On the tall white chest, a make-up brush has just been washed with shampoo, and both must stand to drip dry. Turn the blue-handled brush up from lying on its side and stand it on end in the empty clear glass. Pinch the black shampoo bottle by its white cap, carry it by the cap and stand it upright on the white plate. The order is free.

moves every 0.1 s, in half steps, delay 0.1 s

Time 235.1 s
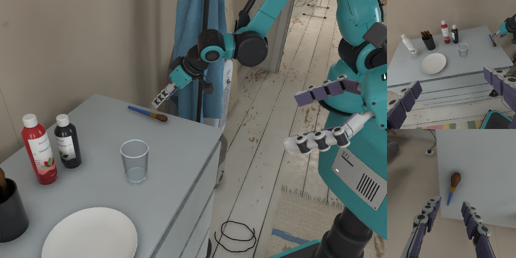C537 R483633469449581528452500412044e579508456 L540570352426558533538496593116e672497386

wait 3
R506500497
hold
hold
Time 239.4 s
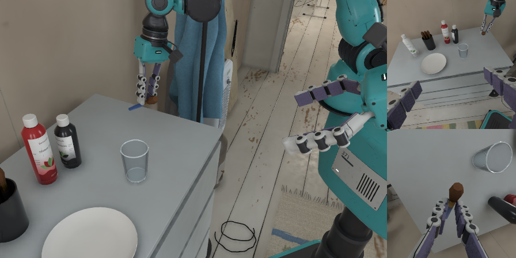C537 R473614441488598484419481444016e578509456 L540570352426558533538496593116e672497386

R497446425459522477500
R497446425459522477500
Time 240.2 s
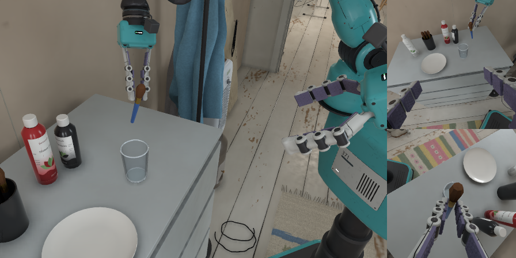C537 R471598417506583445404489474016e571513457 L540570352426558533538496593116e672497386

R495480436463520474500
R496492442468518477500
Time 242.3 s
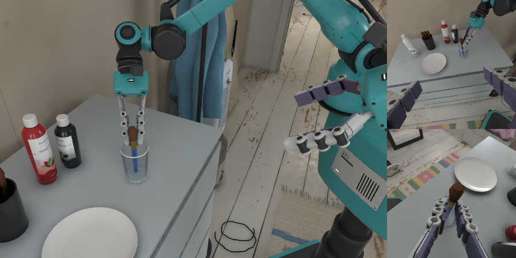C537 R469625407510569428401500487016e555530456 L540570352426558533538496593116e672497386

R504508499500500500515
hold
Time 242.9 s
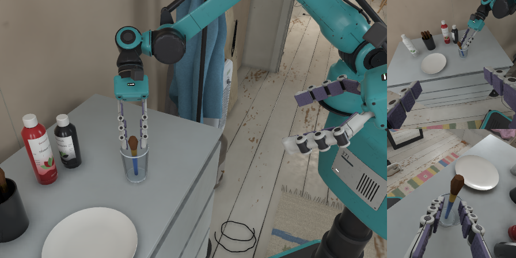C537 R470626407510569428401500487031e555530456 L540570352426558533538496593116e672497386

hold
R499484518
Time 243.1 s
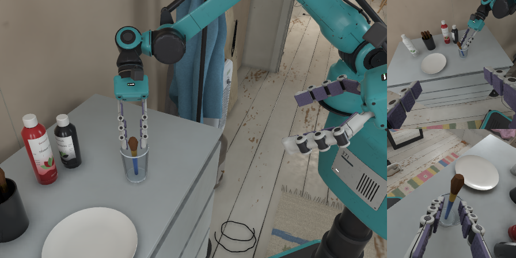C537 R470626407510569428401500487031e555530456 L540570352426558533538496593116e672497386

R497466539
R492440570
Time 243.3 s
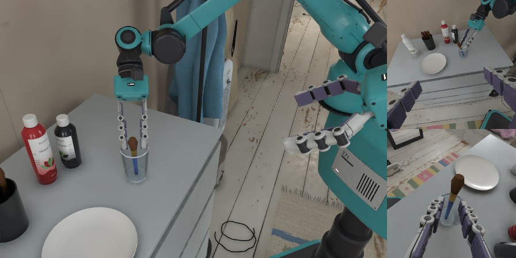C537 R469625408510569429401500487031e555530457 L540570352426558533538496593116e672497386

R488420594498502500525
R478408605496510499500
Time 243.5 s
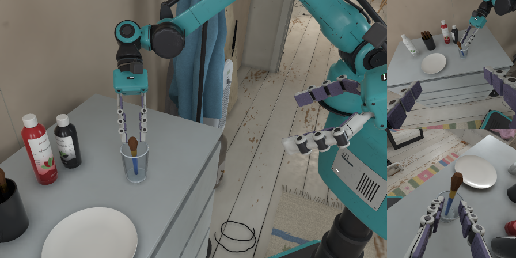C537 R468619415509569428401500487031e557527460 L540570352426558533538496592116e672497386

R466404606494522499500
R445414589490534500500
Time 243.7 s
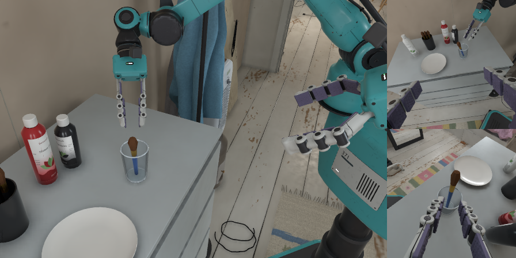C537 R466612424507568427400500490055e559525463 L540570352426558533538496592116e672497386

R429428567486544502500
R415446546484548503500
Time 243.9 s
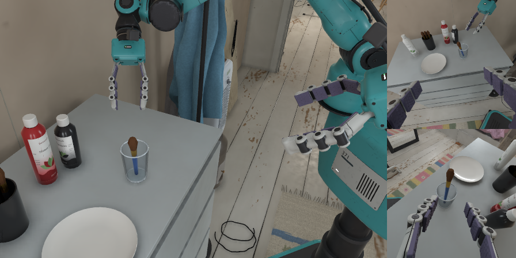C537 R462607429502567426400500498056e560524466 L540570352426558533538496593116e672497386

R408462529485552505500
R402474517485554505500
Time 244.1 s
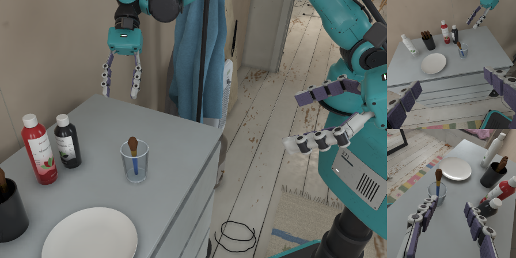C537 R456603432492564423401500510056e560524468 L540570352426558533538496593116e672497386

R402482507485554505500
R404494495485550505500
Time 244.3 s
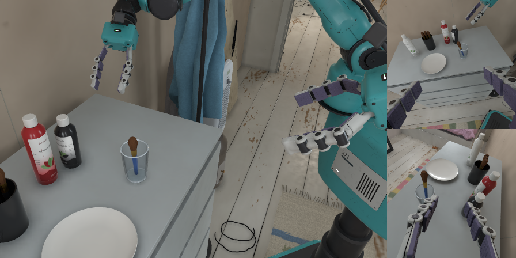C537 R448601434481561423403500524056e560525468 L540570352426558533538496593116e672497386

R414506485487544504500
R432518473491532504500
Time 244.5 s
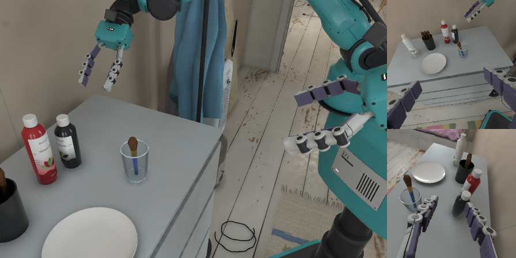C537 R440600434470558424407500536056e558526468 L540570352426558533538496593116e672497386

R452526468494522503500
R473522474
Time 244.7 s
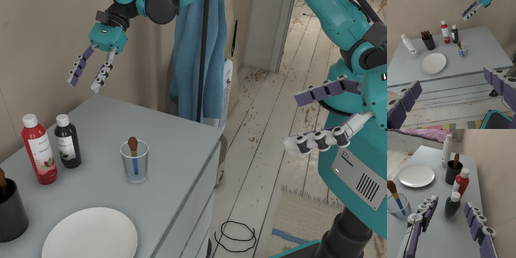C537 R434602431463555425411501545056e557528467 L540570352426558533538496593116e672497386

R489514484
hold
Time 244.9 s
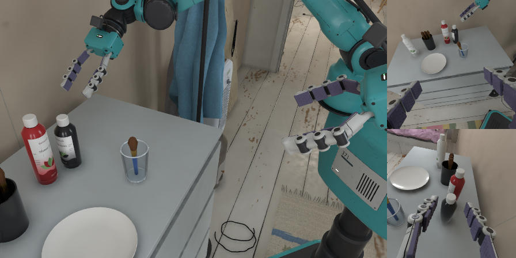C537 R432604430461555426412500547056e556529466 L540570352426558533538496593116e672497386

hold
hold
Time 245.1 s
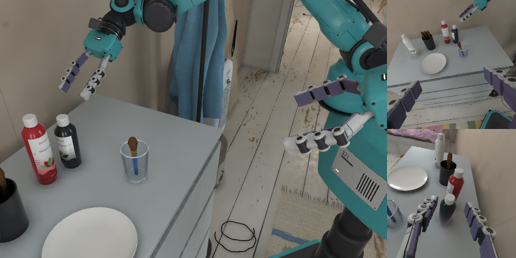C537 R432604430461555426412500547056e556529466 L540570352426558533538496593116e672497386

hold
hold
R495512485
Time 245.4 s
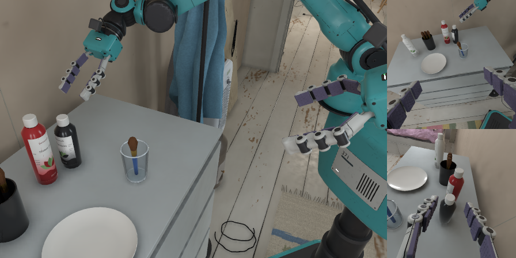C537 R432604430460555426412500547056e556529466 L540570352426558533538496593116e672497386

R489526470498500500500
R479544451
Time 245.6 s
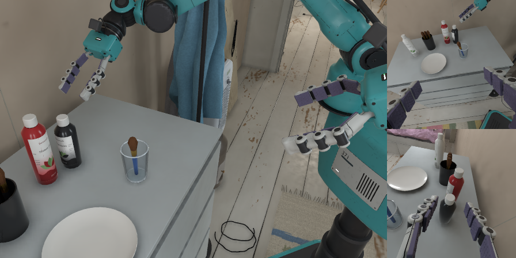C537 R432605429460554426412500547056e555530466 L540570352426558533538496593116e672497386

R473556440
R474554444
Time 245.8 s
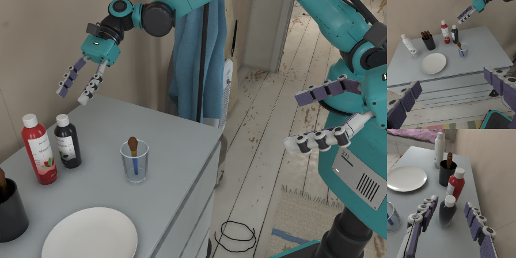C537 R429609424461554426412501547056e552533464 L540570352426558533538496593116e672497386

R479544453
R488530468
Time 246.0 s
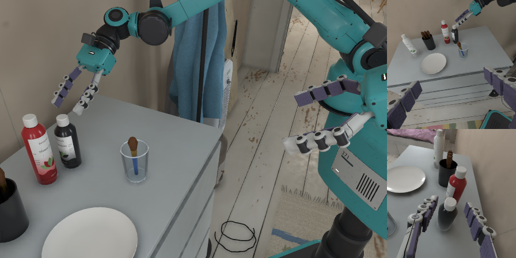C537 R427613420461554425412501547056e550537462 L540570352426558533538496593116e672497386

R495518481
hold
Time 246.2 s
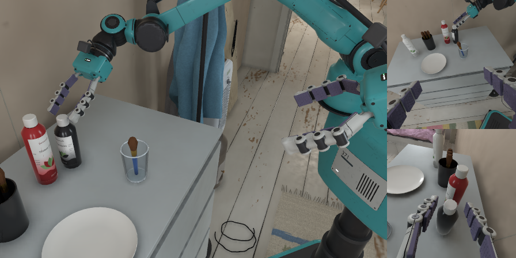C537 R426615418461554426412501547056e549538462 L540570352426558533538496593116e672497386

hold
hold
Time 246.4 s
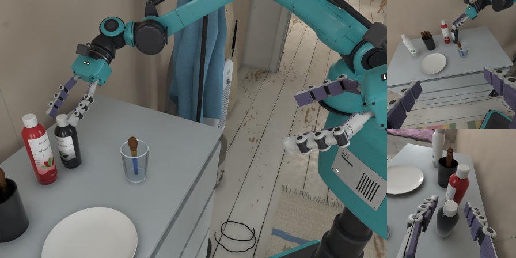C537 R426616418460554426412501547056e549539461 L540570352426558533538496593116e672497386

R504500497500500502460
R504500497500500502460
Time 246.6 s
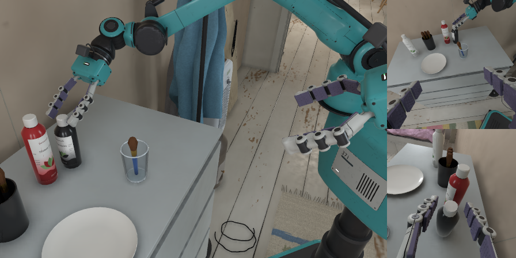C537 R426616418460554426412501547056e549539461 L540570352426558533538496593116e672497386

R504498497500500500460
R502498500500500500462
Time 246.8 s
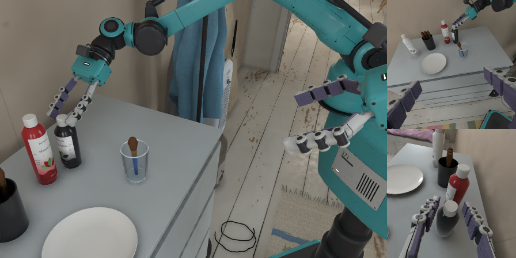C537 R426616417460554426412500547027e549539461 L540570352426558533538496593116e672497386

hold
hold
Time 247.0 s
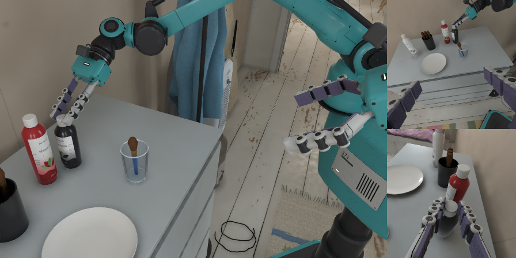C537 R426616417460554426412500547027e549539461 L540570352426558533538496593116e672497386

R504500499
hold
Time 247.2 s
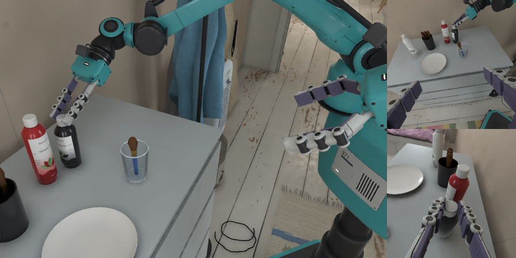C537 R426616417460554426412500547027e549539461 L540570352426558533538496593116e672497386

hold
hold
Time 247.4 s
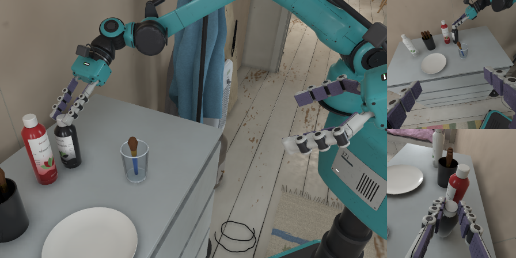C537 R426616418460554426412500547027e549539461 L540570352426558533538496593116e672497386

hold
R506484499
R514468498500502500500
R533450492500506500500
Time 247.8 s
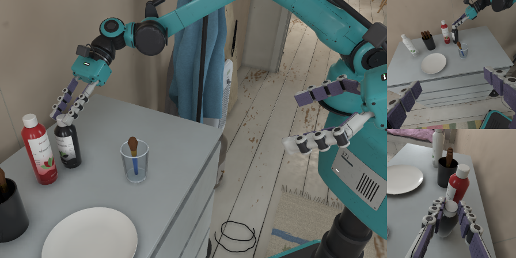C537 R426615418460554426412500547027e550537461 L540570352426558533538496593116e672497386

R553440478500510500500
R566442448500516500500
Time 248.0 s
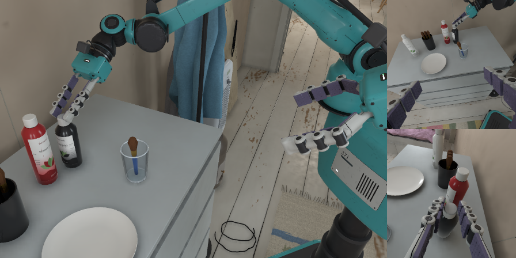C537 R428611417459554426413500549028e553532461 L540570353426558533538496593116e672497386

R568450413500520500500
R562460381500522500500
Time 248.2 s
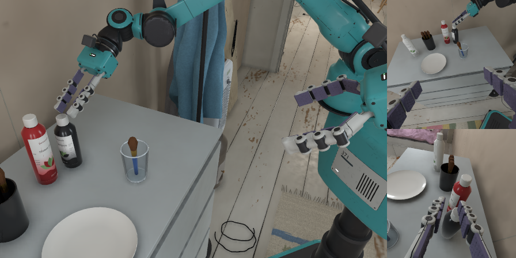C537 R433607414456554428415500552028e558525458 L541570352426558533538496593116e672497386

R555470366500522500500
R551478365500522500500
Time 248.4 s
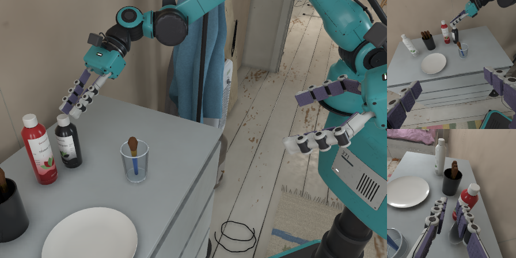C537 R437604405452554431418501557000e563521453 L541570352426558533538496593116e672497386

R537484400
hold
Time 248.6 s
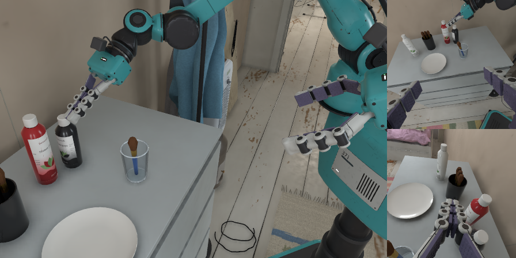C537 R441602394448554434421501562000e567518449 L540570352426558533538496592116e672497386

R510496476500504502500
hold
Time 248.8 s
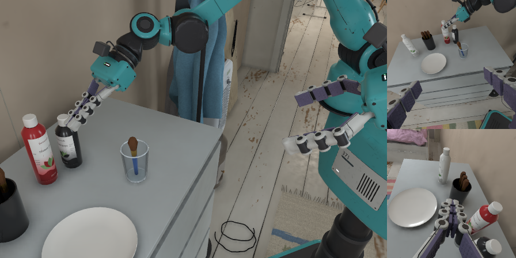C537 R443601390447554435423500564000e568517448 L541570352426558533538496592116e672497386

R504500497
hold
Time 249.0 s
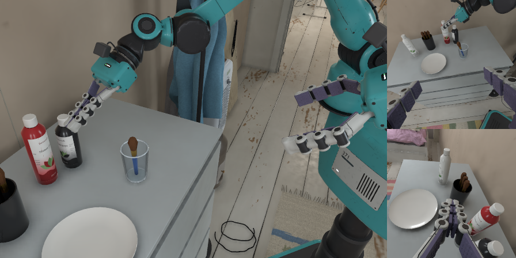C537 R442601390446554435423500564000e568517448 L540570353426558533538496592116e672497386

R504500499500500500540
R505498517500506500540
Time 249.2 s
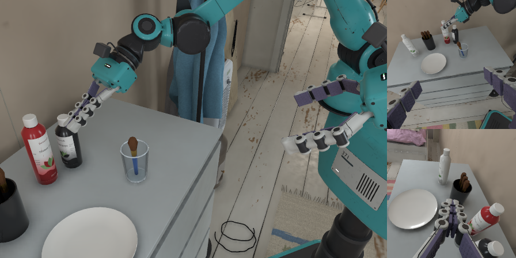C537 R443601390446554435423500564000e568517448 L540570352426558533538496593116e672497386

R505496542500514500540
R510492577500524500540
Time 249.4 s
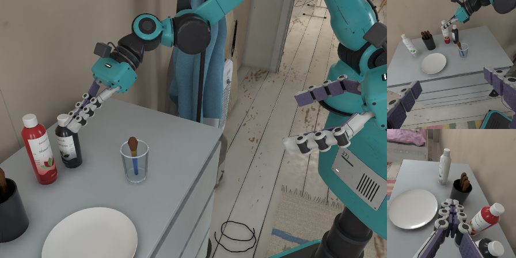C537 R443601392445554436425500566012e569516448 L540570352426558533538496593116e672497386

R513488607502534500540
R514486627502542500519
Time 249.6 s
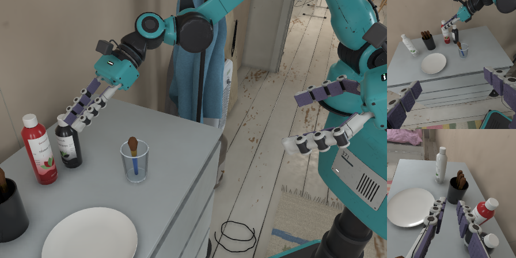C537 R443601397441554439428500570050e571514450 L540570352426558533538496592116e672497386

R514488636502546500500
R504500625500544500500
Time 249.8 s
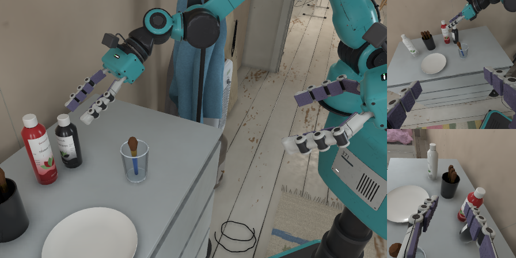C537 R444600407435554446436500577056e575511453 L540570352426558533538496592116e672497386

R491512609500540500500
R478524573500530500500
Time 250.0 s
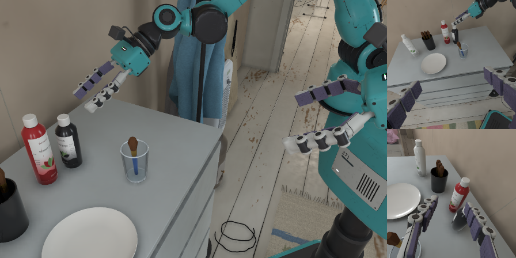C537 R444600418428554456448500585056e577510454 L541570352426558533538496593116e672497386

R472530537
R477524510
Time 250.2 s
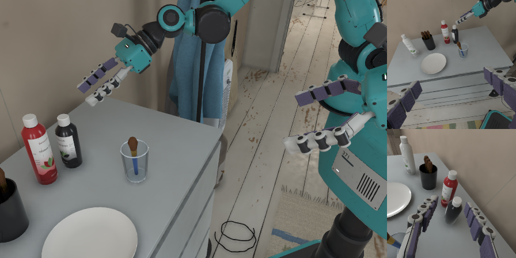C537 R442602423426554460453501588056e575511455 L540570352426558533538496593116e672497386

R488516500
hold
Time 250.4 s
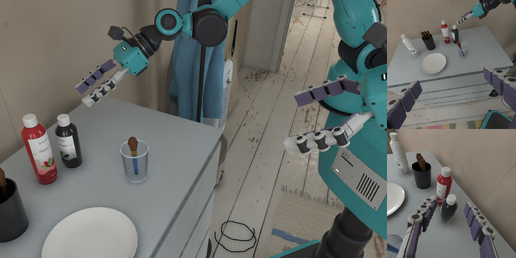C537 R440603423425554461454501589056e574512455 L540570352426558533538496593116e672497386

hold
hold
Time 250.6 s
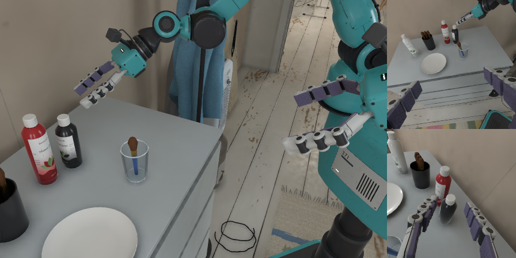C537 R440604423425554462455500589056e573512455 L540570352426558533538496593116e672497386

hold
R488512492500502502500
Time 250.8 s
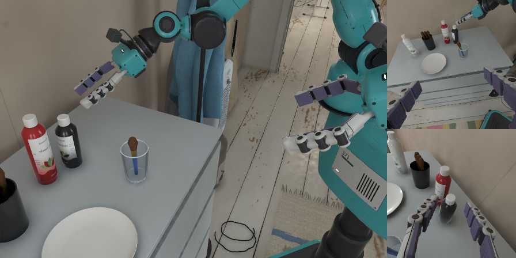C537 R440604423425554462455500589056e573512455 L540570352426558533538496593116e672497386

R473528484
R455546475
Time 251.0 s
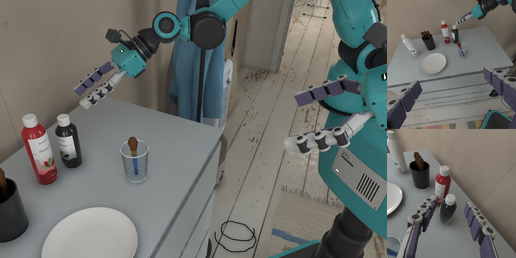C537 R438605422425554462455500589056e572513454 L541570352426558533538496593116e672497386

R442556470502502500500
R446554471
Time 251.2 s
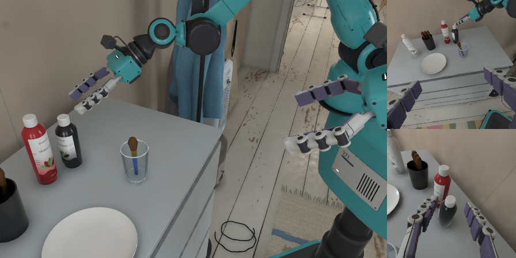C537 R434609420425554462455500590056e567517453 L540570352426558533538496593116e672497386

R455544475
R473530483
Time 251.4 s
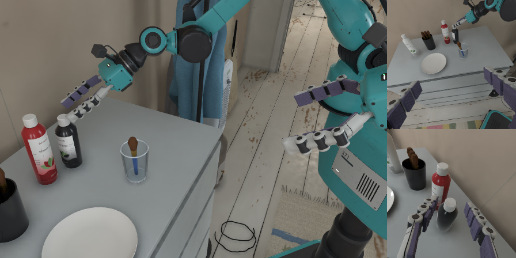C537 R429613418425554463456500590056e563521452 L540570352426558533538496593116e672497386

R486518488
hold
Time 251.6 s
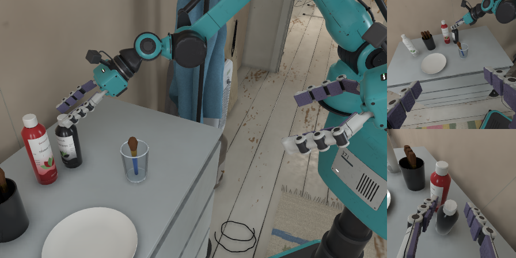C537 R428615417425554463456500590056e561523451 L540570352426558533538496593116e672497386

hold
hold
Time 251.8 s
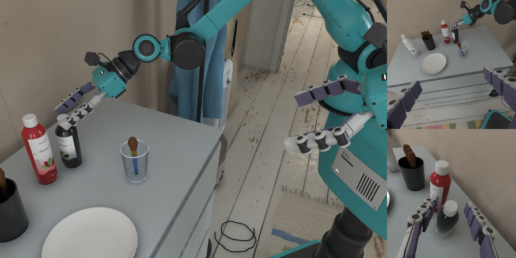C537 R427616417425554463456500590056e561523451 L540570352426558533538496593116e672497386

R502500500500500500460
R502500500500500500460
R502500500500500500460
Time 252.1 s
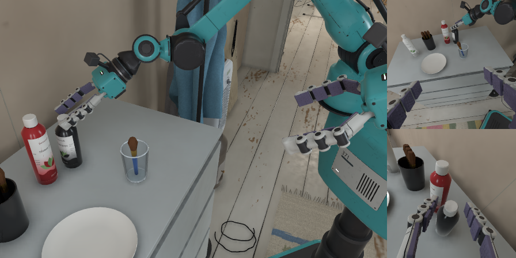C537 R427616417425554463456500590056e561523451 L540570352426558533538496593116e672497386

R502500500500500500460
R504500497500500500467
